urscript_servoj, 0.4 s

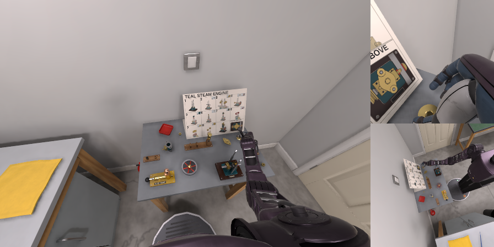R joints 17 22 14 58 -11 -31 90, 550 -467 44, 66 9 -75, 16 -99 2, 27, tips 13 12 104, 13 67 105, 5 37 62, -8 34 55, -18 33 50. Torso joints 751. Base. Camera 129 -16 710, 65 -11 -75, -17 -99 0
servoj([0.2917, 0.3812, 0.2359, 1.0167, -0.1986, -0.5438, 1.5644])
rq_move(168)
set_thumb([0.013, 0.012, 0.104])
set_index([0.013, 0.067, 0.105])
set_middle([0.005, 0.037, 0.062])
set_ring([-0.008, 0.034, 0.055])
set_little([-0.018, 0.033, 0.050])
set_torso([0.751])
set_base([0.000, 0.000, 0.0000])

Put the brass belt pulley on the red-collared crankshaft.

servoj([0.2988, 0.3747, 0.2456, 0.9899, -0.2154, -0.5150, 1.5738])
rq_move(170)
set_ring([-0.008, 0.034, 0.056])
set_base([0.000, 0.000, 0.0001])
